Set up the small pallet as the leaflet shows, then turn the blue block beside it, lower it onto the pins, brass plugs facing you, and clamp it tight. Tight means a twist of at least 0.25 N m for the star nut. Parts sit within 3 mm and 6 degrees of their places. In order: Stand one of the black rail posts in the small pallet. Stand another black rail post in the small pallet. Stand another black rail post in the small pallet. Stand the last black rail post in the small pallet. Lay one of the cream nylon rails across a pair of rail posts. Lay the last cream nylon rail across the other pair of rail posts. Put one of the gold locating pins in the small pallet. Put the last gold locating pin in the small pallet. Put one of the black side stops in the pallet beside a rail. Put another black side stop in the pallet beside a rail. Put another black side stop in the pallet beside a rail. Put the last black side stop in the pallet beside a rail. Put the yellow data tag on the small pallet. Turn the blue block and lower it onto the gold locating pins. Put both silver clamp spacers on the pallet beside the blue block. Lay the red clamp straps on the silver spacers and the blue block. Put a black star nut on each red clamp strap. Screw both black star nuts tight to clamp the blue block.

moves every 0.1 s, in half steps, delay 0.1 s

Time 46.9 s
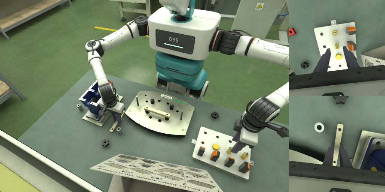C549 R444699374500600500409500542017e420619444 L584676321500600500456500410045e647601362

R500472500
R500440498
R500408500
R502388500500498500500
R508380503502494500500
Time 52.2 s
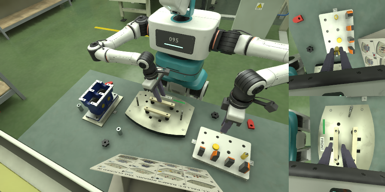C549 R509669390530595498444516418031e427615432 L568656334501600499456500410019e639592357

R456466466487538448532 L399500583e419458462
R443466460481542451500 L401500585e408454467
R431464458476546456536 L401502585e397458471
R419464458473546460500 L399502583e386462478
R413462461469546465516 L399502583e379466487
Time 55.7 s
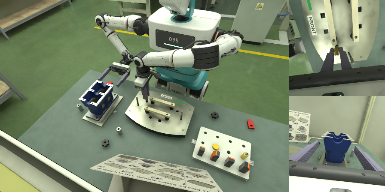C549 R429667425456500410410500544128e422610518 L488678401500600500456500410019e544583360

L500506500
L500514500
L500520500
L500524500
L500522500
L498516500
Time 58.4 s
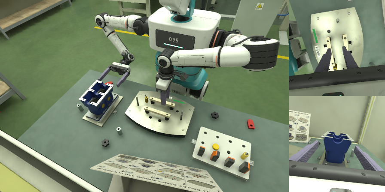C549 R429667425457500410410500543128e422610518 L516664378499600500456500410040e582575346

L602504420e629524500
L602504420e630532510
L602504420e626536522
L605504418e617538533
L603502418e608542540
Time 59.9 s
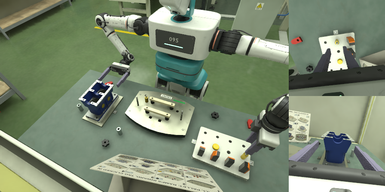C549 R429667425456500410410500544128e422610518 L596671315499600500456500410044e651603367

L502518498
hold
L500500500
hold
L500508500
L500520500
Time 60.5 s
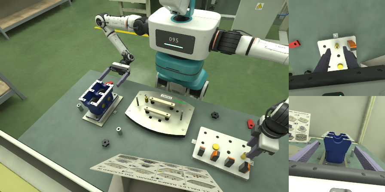C549 R429667425456500410410500544128e422610518 L597676314500600500456500410044e651604367

L500538500
L500552498
L500554498500500500500
L500544500
L500526500500500500460
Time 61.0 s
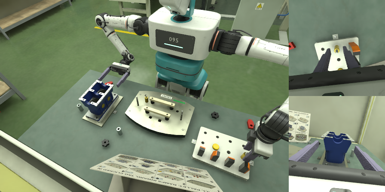C549 R429667425456500410410500544128e422610518 L597686314500600500456500410044e650604365

L500510500500500500460
L500502500500500500460
hold
L500500500500500500466
hold
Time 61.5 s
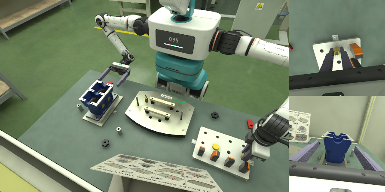C549 R429667425456500410410500544128e422610518 L598690314500600500456500410019e650605365

L500490500
L500474500
L491456509
L477444523
L455446544
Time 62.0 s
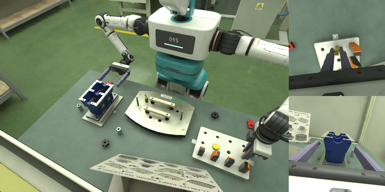C549 R429667425456500410410500544128e422610518 L597685315500600500456500410019e650604366

L432456567
L418466581
L411472586
L411476588
L413478589
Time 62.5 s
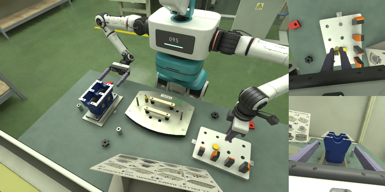C549 R429667425456500410410500544128e422610518 L578673333501600499456500410019e647601362

L411480588e440458455
L411480588e424452453
L411478588e410452453
L409480588e395450457
L409482588
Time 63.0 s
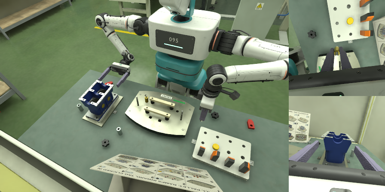C549 R429667425456500410410500544128e422610518 L554667357501600499456500410019e628590350

R500500500 L408486590
L420510580
L441546556e403502486
L465564531e435518489
L484558512
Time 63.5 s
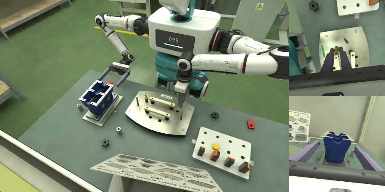C549 R429667425456500410410500544128e422610518 L534667377501600499456500410019e596582343

L495540503
hold
hold
hold
hold
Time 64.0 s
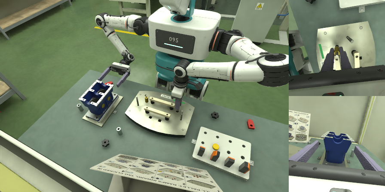C549 R429667425456500410410500544128e422610518 L531678380500600500456500410019e591586341

L500508500
L500516500
L500520500
L500524500
L500522500
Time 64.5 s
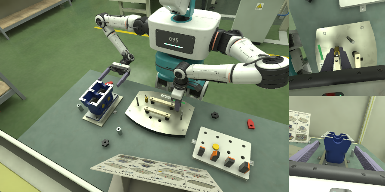C549 R429667425456500410410500544128e422610518 L531682380500600500456500410019e590588341

L500516500
L500508500
hold
hold
L500502500500500500514
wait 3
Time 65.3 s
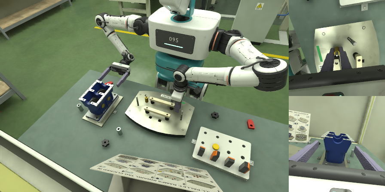C549 R429667425456500410410500544128e422610518 L531685380500600500456500410019e589590340

hold
hold
L500486500
L500466500
L500440498
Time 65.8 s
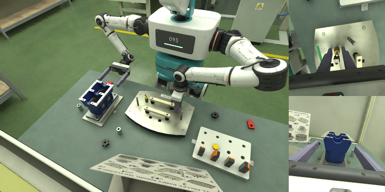C549 R429667425456500410410500544128e422610518 L531684380500600500456500410033e589590341

L501412496500498500500e528452514
L508414473500480500503e546454517
L521444434500450500500e569480514
L531476407502430500506e579502511
L535494398502424498500
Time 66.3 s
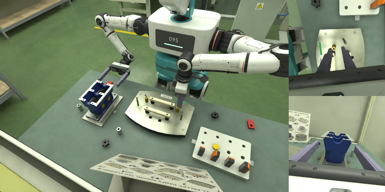C549 R429667425456500410410500544128e422610518 L533665373499600500474500404033e601581344

L533502398500422498503
L533506398498422498500
L533508398498424500500
L535510398498424500500
L535514398498424498500e518508505
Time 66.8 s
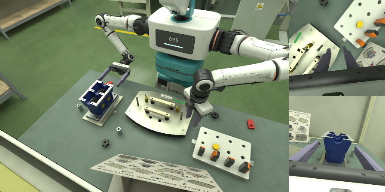C549 R429667425456500410410500544128e422610518 L542665345499600501545502411042e617585346

L533520398498424498500e508506501
L526524415496436499503
L518532446496460499500
L508528473498480500500
hold
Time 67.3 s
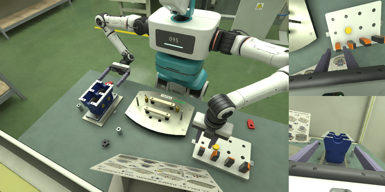C549 R429667425456500410410500544128e422610518 L550670322500600501587501451043e620589346

hold
hold
hold
hold
hold
L498510500
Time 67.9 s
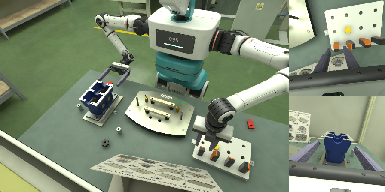C549 R429667425456500410410500544128e422610518 L551673320500600500590500456045e620589346

L498524502
L500540502
L500546500
L500540498
L500528500500500500460
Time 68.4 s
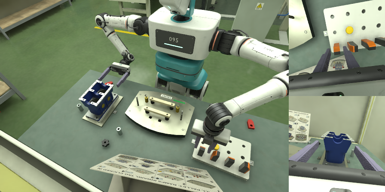C549 R429667425456500410410500544128e422610518 L550679321500600500590500456045e618592345

L500514500500500500460
L500504500500500500460
hold
hold
L500500500500500500472
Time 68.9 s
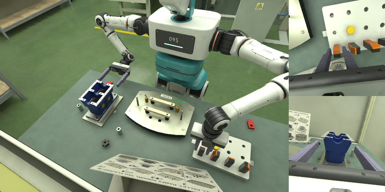C549 R429667425456500410410500544128e422610518 L550684320500600500590500456028e618594344

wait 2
L500496500
L500482500
L495462503
L479446517e492472503
L456440536e478464501
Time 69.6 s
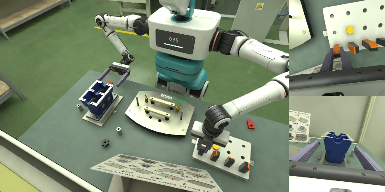C549 R429667425456500410410500544128e422610518 L550681321500600500590500456022e618593345

L433450559e454468494
L412464578e431472488
L403474585e417470490
L403480585e408472495
L403482587
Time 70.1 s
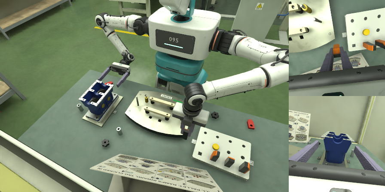C549 R429667425456500410410500544128e422610518 L531669338500600500590500456022e603584343

L403482587
L403484585
L403488585
L405500583
L417516575
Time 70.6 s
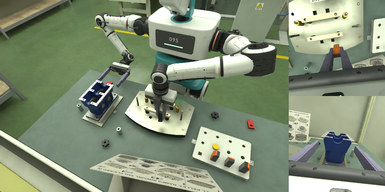C549 R429667425456500410410500544128e422610518 L504665362501600500590499456022e575579346

L449532543
L484540512500498502500e475514505
L500528498e496506499
hold
hold
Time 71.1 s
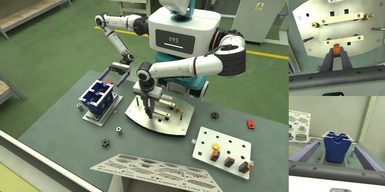C549 R429667424456500410410500544128e422610518 L492673372500600500590500457022e560582350

hold
L502506498
L500514498
L500520500500502500500
L500522500
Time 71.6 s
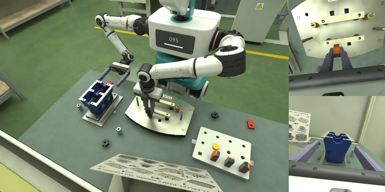C549 R429667425456500410410500544128e422610518 L493674372500600500590500457022e560583349

L500522500
L500516500
L500506498
hold
hold
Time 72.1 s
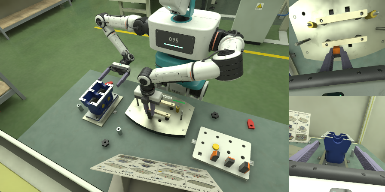C549 R429667425456500410410500544128e422610518 L493679372500600500590500456022e559585349

L500502500500500500513
hold
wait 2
L500500500
L500500500
L500490500
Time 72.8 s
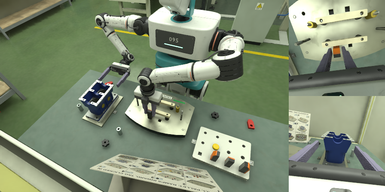C549 R429667425456500410410500544128e422610518 L493679372500600500590500456035e559585349

L500472500
L512452490500506500500
L532442474500520500500
L557450454500536500505
L580472435500550500500
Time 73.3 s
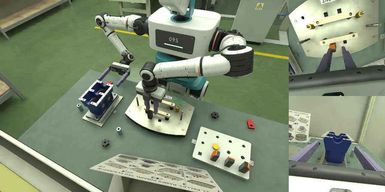C549 R429667425456500410410500544128e422610518 L497669368500600500585500447035e565581348

L593490426500558500506
L598500423500560498500e605514483
L596504423500560498500e602516490
L594504424500562498500e599518498
L596506423498562498500
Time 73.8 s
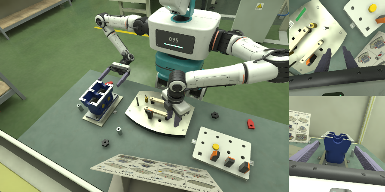C549 R429667425457500410410500543128e422610518 L523667347499600501544501410041e594584342

L596506423498560498500
L596504423500560500503
L596506423500562500500
L594510424498560498500
L589512426498558498500e555516522
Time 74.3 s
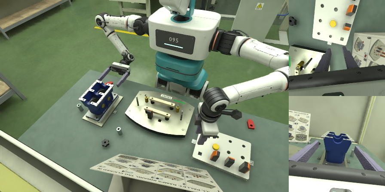C549 R429667425457500410410500543128e422610518 L549668326499600501487501401042e620591346

L575516438498548498500
L550522461498532500500
L525520479500518498500
hold
L500500498498502500500
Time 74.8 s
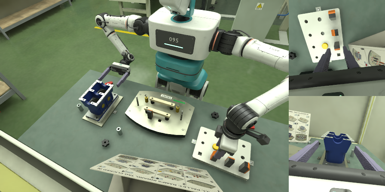C549 R429667425456500410410500544128e422610518 L564673314500600501457500410044e629596349

hold
hold
L498510500
L498524500
L500538500
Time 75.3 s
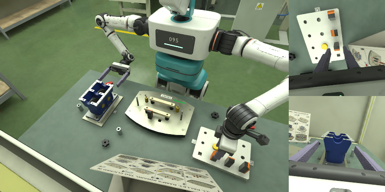C549 R429667425456500410410500544128e422610518 L564674314500600500456500410044e630596349

L502546500
L500542500
L500530500500500500460
L500514500500500500460
L500504500500500500460
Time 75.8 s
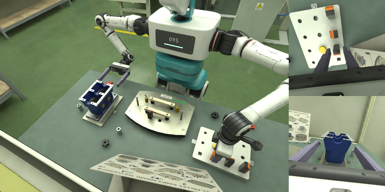C549 R429667425456500410410500544128e422610518 L564684314500600500456500410044e628599348

hold
L500500500500500500462
hold
L500496500
L500480500
L500458498
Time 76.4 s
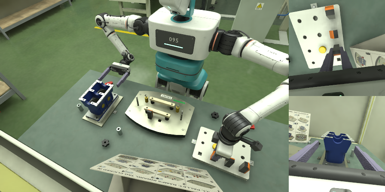C549 R429667425456500410410500544128e422610518 L564684314500600500456500410022e628599348

L500432500e505474507
L498408502500498500500
L493390509500494500500
L484390524500488500500
L461420559500472500500
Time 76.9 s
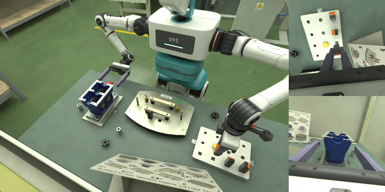C549 R429667425456500410410500544128e422610518 L564664314500600500458500409022e630593350

L438456592500454498500e475466494
L428478607500444498500e463462491
L426488611502442500500e455462490
L425492613502442502500
L425494613502442502500
